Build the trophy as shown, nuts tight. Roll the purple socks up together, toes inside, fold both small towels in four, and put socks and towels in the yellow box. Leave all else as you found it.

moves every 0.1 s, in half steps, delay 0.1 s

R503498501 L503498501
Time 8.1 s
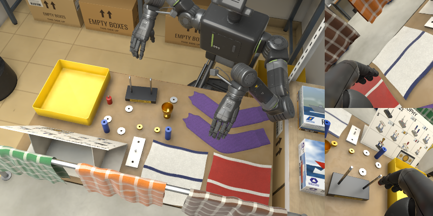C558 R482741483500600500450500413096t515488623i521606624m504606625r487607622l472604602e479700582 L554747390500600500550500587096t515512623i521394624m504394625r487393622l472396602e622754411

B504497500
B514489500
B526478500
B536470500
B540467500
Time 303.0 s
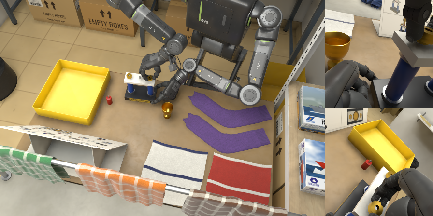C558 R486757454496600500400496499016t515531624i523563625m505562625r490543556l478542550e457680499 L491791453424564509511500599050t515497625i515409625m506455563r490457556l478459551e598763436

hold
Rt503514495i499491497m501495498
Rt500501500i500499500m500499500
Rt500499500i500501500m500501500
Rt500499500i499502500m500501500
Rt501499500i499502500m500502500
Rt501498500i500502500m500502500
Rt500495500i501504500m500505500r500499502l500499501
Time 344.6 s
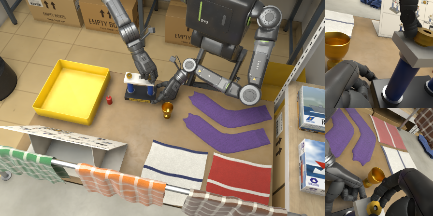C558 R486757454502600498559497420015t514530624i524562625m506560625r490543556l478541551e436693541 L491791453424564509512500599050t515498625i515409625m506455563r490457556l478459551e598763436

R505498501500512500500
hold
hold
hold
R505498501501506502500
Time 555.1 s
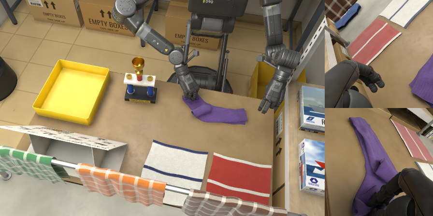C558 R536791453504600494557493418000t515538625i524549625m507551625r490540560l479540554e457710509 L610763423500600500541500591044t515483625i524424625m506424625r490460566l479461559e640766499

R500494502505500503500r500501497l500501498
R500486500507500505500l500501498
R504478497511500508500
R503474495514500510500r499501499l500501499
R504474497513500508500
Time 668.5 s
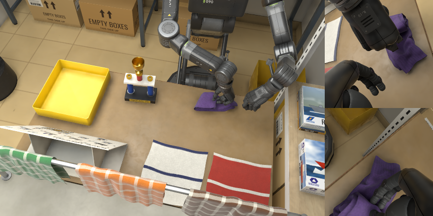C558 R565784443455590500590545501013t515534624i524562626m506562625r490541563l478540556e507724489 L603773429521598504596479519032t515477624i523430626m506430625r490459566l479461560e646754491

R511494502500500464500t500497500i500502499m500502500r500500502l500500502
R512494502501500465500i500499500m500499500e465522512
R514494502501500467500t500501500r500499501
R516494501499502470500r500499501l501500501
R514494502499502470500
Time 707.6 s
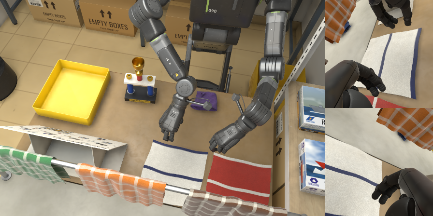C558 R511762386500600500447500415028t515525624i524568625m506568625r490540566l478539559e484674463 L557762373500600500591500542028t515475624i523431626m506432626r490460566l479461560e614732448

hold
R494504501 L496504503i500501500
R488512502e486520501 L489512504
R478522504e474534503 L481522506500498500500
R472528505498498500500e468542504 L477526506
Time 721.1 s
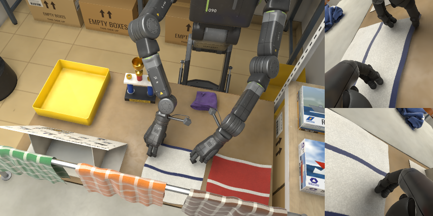C558 R495791383499600498451498413057t515511625i523583626m506583625r490540566l479539560e482693461 L542791374498600499586502551058t515490625i524417626m506416625r490460566l479461560e606733450

Rt500503500i500498500m500498500l500500499 Lt500502500
Rt501508499i500496499m500495499r500500497l500500498 Lt500497500i500502500m500502500
Rt501510499i500495500m500494499l501500497 Lt500492499i499504499m500505499r500500497l500500497
Ri500495500r500500497 Lt500491499i499505499
Ri500496500m501496500r500500497l501501497 Li500505500m500504500r500500497
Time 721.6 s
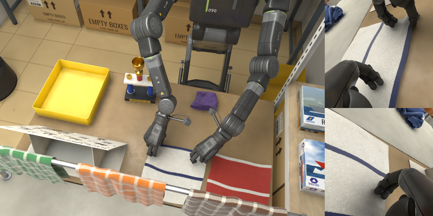C558 R495791383499600498451498413045t516519624i523579625m506578625r490540563l479539557e484691461 L542791374498600499586502551051t515485625i523419625m506419625r490460564l479461558e606733449

Ri500496500m501496500r500500497 Lt500496499i500505500m500504500r500500497l501499498
Rt499500500 Lt500499500l501499498
Rr499501499l499501499 Lm500503500r500499498l500499498
Rm500498500r499501500l499500501
Rt500499500r500501502 Lt500501500r500499501l500500501e501490494
Ri501499500l501499502 Ll500501502e506484489
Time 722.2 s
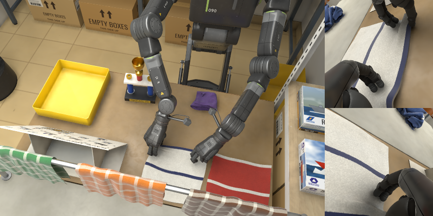C558 R495791383499600498451498413039t515520624i523575625m507574625r490541560l478540554e484691461 L542791374498600499586502551042t515481624i523423625m506423625r490459560l479459554e607733450

Rr500500502l501499502 Lr500500502e512480486
Rr500499502 Lt500501500r500501502l500501502e512480486
Ri500499500m500500501l500500501 Le510478486
Rl500500501 Lt500501500r499500502e506474487
Rr500500501 Le503472485
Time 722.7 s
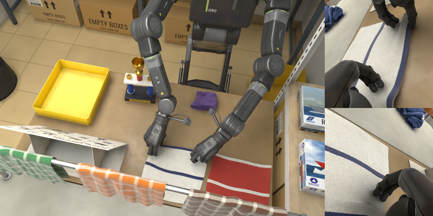C558 R495791383499600498451498413039t515520624i524574625m507573625r490540563l479539557e484691461 L542791374498600499586502551043t515482624i523424625m506424625r491460563l478461557e610728447

Ll500500501e502476487
Lr500500501e500474488
Rr500500501l500500501 Le498474488
Lt500501500e494474491
Le495478493
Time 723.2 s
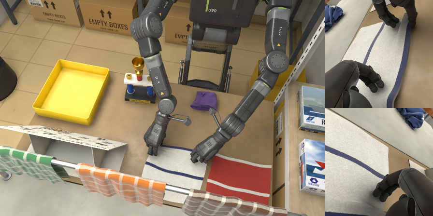C558 R495791383499600498451498413039t515520624i524574625m507573625r490540564l479539558e484691461 L542791374498600499586502551043t515482624i523424625m506424625r490460565l478461558e611722444

Le493478493
Rm500499500 Le491478494
Le487478494
Le487480494
Rt500503500i500498500m500498500 Lt500497500i500502500m500502500
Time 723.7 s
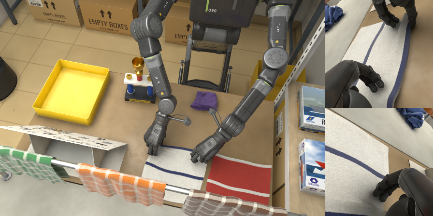C558 R495791383499600498451498413039t515520624i524574625m507573625r490540565l478539559e484691461 L542791374498600499586502551043t515483624i523424625m506424625r490460565l478461558e610715442

R500500500t501514498i499493499m499493498r500500498l501500499 L500500502t501487498i500507499m500507499r500500499l501500499
R500500498t502525494i499487497m499488496r500500497l501500497 L498500500t502476495i499513498m500512497r500500497l501499497
R498502498t503530490i498484496m499485495e494516501 L496500501t503470491i499516497m499515496
R498500498t502523491i499486496m500487496r500500497l501500497e489518504 L496500501t502477492i499515497m499513496r500500497
R496498499i499490498m500491498r500500497e489516504 L496498501t501486495i499512497m500511497r500500497l500500498
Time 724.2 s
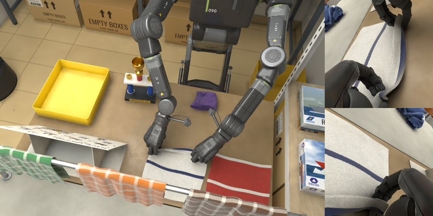C558 R495792383499600498451498413005t517542619i523562623m506561622r490540563l479539556e484692461 L541791374498600499586502551010t517460619i523435623m506435622r490459562l479460556e608714442

R495498497t501514495i499490498m500492498l500501498e491518504 L498498500t501490496i499512497m500509498l500500498
R497498496t501516493i499489497m499491497r500500497l500500498e492516503 L498498500t501488496i499512497m500509498r500499497l500499498
R497498496t501518492i498488496m499490496l500500498e494514503 L498498500t501486495i498512497m499510497r500499497l500499498
R495498497t501519492i498487496m499489496r500501498l500501498e494512503 L496500499t501485494i498513496m499511496l500499498
R495498497i498486496e494512503 Lt501484493i498514496m499512496r500499498l500499498
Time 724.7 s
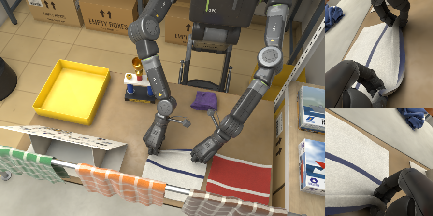C558 R494792382499600498451498413001t517542620i523560624m506557622r491540558l479539553e482695462 L540791373498600499586502551001t517456619i523439624m506440623r490459558l478459553e606715443

R497500496t501520491m500489496r499501499l500501499e494516503 L498500500t502483492i498515495m500512495
R497500496t501521490i498485495m500489495r499501499l500501499e493516505 L498500500t502482492i498515495m500513495r500499499
R497500496t502522490m500488495e496514503 L496500499t502481491i498515494r500499499
R497500496i498485494r500501499l500501499e496516503 L496500501i498516494m500513494
R497500496t502523489r500501499e496516503 L496502501t501480491
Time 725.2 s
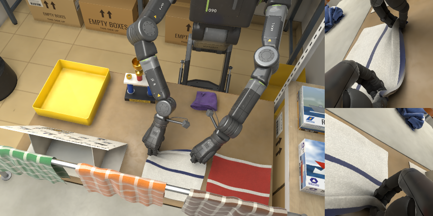C558 R493791381499600498451498413001t517541621i523559625m506555623r490541557l478541551e480698463 L539791372498600499586502551001t517457620i524441625m505442624r490458556l478458551e602717444

R497500496t501524489i498484494m499488494r500502499e496516503 L496502501
R497502496e498516502 L494502501t501479490
R497500496t501524489e498518500 L496502501m498513493
R497502496m498487493e498516502 L494502503
Rt501525488i497483493e498514502 L497502505
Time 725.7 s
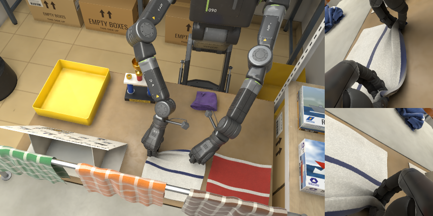C558 R493791379499600498451498413001t518541622i524559625m507555624r490543556l478542551e479701463 L538791372498600499586502551001t518457621i525441625m506442624r490457556l478458551e596718446

R500502498
Li496515494
hold
hold
R500500502
R502494502 L500494502m501512494
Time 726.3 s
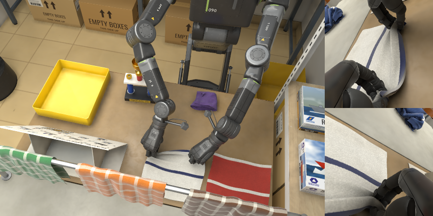C558 R492791379499600498451498413000t517541622i523558625m505555624r490543556l478542551e478702464 L537791372498600499586502551000t518457621i524441625m505443624r490457556l478458551e595718447

R503488504e491502504 L500486500
R503478504e485500507 L502478502i497516494
R503472508e483496507 L503472506t501479490m499512494
R506468509 L506468511
R506472513 L507472517t500478490m499513494e542482484
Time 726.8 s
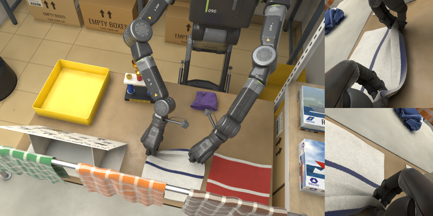C558 R492788379499600498451498413000t517541622i524558625m505555624r490543556l478542551e475702465 L537787372498600499586502551000t519457621i525441625m506444624r490457556l478458551e600715444

R506478511 L507478515i496517493e533488490
R504484509 L504486511m499513493
Lt500477489i496518493
Lm499514492
hold
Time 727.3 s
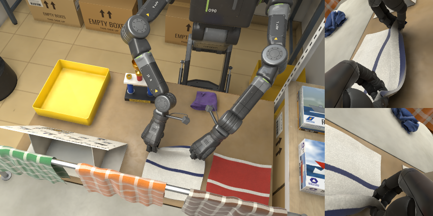C558 R493784381499600498451498413000t517541622i524558625m505555624r490543556l478542551e473698466 L538784374498600499586502551000t518457622i525441626m506444625r490457556l478458551e608711441

L503496504
hold
hold
hold
hold
Le499518504
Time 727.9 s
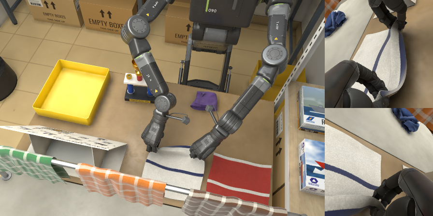C558 R493784381499600498451498413000t517541622i524558625m505555624r490543556l478542551e473698466 L538784374498600499586502551000t520457622i525441626m509444625r490457556l478458551e608711441

L501496504e501528506
Le501532508
Le499530506
Le497530509
Le494528509
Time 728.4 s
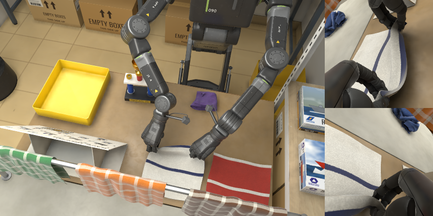C558 R493784381499600498451498413000t517541622i524558625m505555624r490543556l478542551e473699466 L538784374498600499586502551000t520457622i525441626m509444625r490457556l478458551e609716442

Le492530512
Le488528512
R502498502 Le488526510
Le486524513
Le482524513
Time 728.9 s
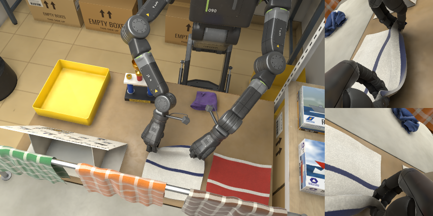C558 R493784381499600498451498413000t517541622i524558625m505555624r490543556l478542551e473698466 L538784374498600499586502551000t520457622i525441626m509444625r490457556l478458551e608723445

Le480522514
Le478520514
Le476520513
Le476516513
L500496502e474512513
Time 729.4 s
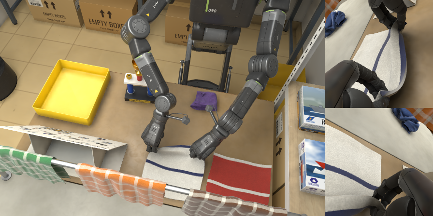C558 R493784381499600498451498413000t517541622i524558625m505555624r490543556l478542551e473699466 L538784374498600499586502551000t520457622i525441626m509444625r490457556l478458551e604729448

Le472510513
Le472508513
Le472506513
hold
hold
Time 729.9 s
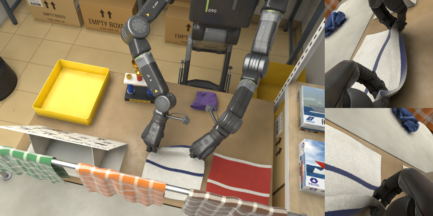C558 R493784381499600498451498413000t517541622i524558625m505555624r490543556l478542551e473699466 L538784374498600499586502551000t520457622i525441626m509444625r490457556l478458551e598733452

hold
hold
R506494509 L506494509
R508492519 L509492517498500500500
R509488529498500502500 L513490528
R513484536 L515486536498500500500e536542518
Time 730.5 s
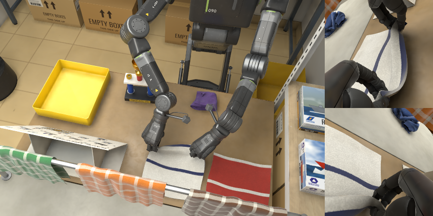C558 R493784382499600498451498413000t517541622i524558625m505555624r490543556l478542551e472698466 L538784375498600499586502551000t520457622i525441626m509444625r490457556l478458551e599736454

R516482544496500501500 L516482544498500500500e548542516
R519482547 L517482550e555538514
R519482551498500500500 L518482554498500502500e555534514
R519480551498500500500 L520482553e557528514
R518484554 L520484553498500502500e557520512
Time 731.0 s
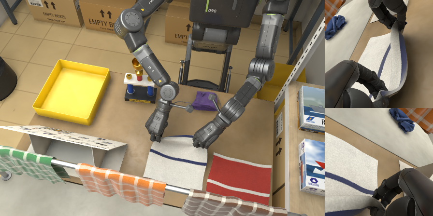C558 R497780393498600496451496413000t517541622i524558625m505555624r490543556l478542551e466694470 L542780385498600496586503551000t520457622i525441626m509444625r490457556l478458551e611746458

R518486552498500500500 L519486551498502500500e556514508
R519488551 L520488553e554510506
R520490553 L520490553500500500500e552510507
R520492553 L520492553e545512514
R520494553498500500500 L518494554e538516520
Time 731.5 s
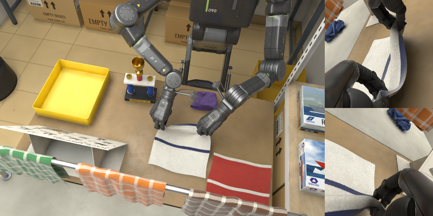C558 R501777405498600494451494413000t517541622i524558625m505555624r490543556l478542551e461691474 L546777398498600495586505551000t520457622i525441626m509444625r490457556l478458551e625751461

R519494549 L517494548
R516494546 L516496546500500500500
R499498486 L502496502
hold
hold
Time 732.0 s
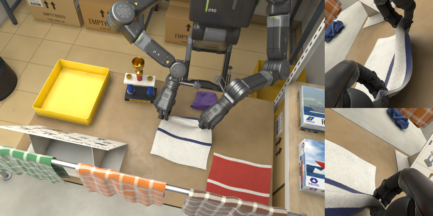C558 R504776414498600493451493413000t517541622i524558625m505555624r490543556l478542551e459691476 L548776404498600495586505551000t520457622i525441626m509444625r490457556l478458551e629752463

L500498500
hold
hold
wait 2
Le495504505
Le477516516
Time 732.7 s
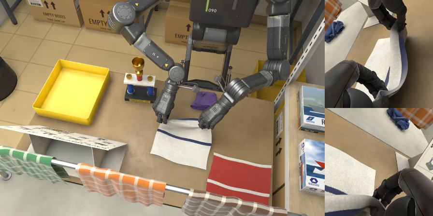C558 R503776411498600493451493413000t517541622i524558625m505555624r490543556l478542551e460691475 L548776404498600495586505551000t520457622i525441626m509444625r490457556l478458551e629753463

Le460528528
Le451532533
Le447528534
Le454518529
hold
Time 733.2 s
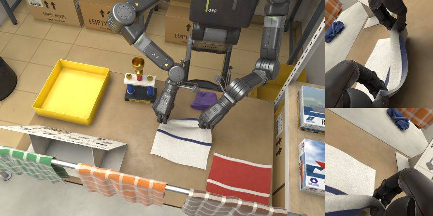C558 R503777411498600493451493413000t517541622i524558625m505555624r490543556l478542551e460691475 L548776404497600495586505551000t520457622i525441626m509444625r490457556l478458551e620758469

L502498502
hold
R502498502
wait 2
R504498501 L504498501 B500499500
R510498498 L510498498 B500497499
